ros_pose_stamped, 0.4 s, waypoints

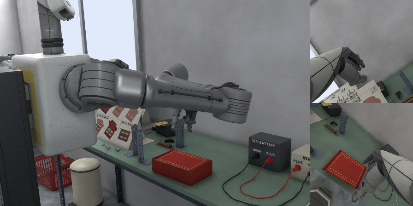R 544 0 217, -30 -5 -95, 94 16 -31, 73, tips 9 -10 133, 17 112 134, 6 47 81, -11 43 71. L 538 431 393, 64 0 -77, -77 0 -64, 24, tips 15 -31 135, 25 -71 135, 7 -71 135, -11 -43 71. Base. Camera -265 -996 613, 55 81 -22, 82 -57 -5
right_pose: {position: {x: 0.5436, y: 0.0000, z: 0.2170}, orientation: {x: -0.637, y: -0.755, z: 0.117, w: 0.101}}
right_gripper: {position: 0.0732}
right_thumb: {thumb_x: 0.0088, thumb_y: -0.0098, thumb_z: 0.1329}
right_index: {index_x: 0.0166, index_y: 0.1118, index_z: 0.1344}
right_middle: {middle_x: 0.0065, middle_y: 0.0474, middle_z: 0.0812}
right_ring: {ring_x: -0.0106, ring_y: 0.0432, ring_z: 0.0710}
left_pose: {position: {x: 0.5384, y: 0.4306, z: 0.3928}, orientation: {x: -0.665, y: 0.665, z: -0.242, w: 0.240}}
left_gripper: {position: 0.0238}
left_thumb: {thumb_x: 0.0153, thumb_y: -0.0308, thumb_z: 0.1346}
left_index: {index_x: 0.0253, index_y: -0.0710, index_z: 0.1352}
left_middle: {middle_x: 0.0070, middle_y: -0.0707, middle_z: 0.1353}
left_ring: {ring_x: -0.0108, ring_y: -0.0435, ring_z: 0.0709}
base: {forward: 0.0000, left: 0.0000, turn_left: 0.000}

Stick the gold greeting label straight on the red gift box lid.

right_pose: {position: {x: 0.5450, y: 0.0004, z: 0.2168}, orientation: {x: -0.614, y: -0.773, z: 0.134, w: 0.092}}
right_gripper: {position: 0.0733}
right_thumb: {thumb_x: 0.0089, thumb_y: -0.0100, thumb_z: 0.1329}
right_index: {index_x: 0.0164, index_y: 0.1124, index_z: 0.1341}
right_middle: {middle_x: 0.0064, middle_y: 0.0475, middle_z: 0.0804}
right_ring: {ring_x: -0.0106, ring_y: 0.0438, ring_z: 0.0706}
left_thumb: {thumb_x: 0.0153, thumb_y: -0.0311, thumb_z: 0.1345}
left_ring: {ring_x: -0.0109, ring_y: -0.0439, ring_z: 0.0704}
base: {forward: -0.0002, left: -0.0002, turn_left: 0.000}
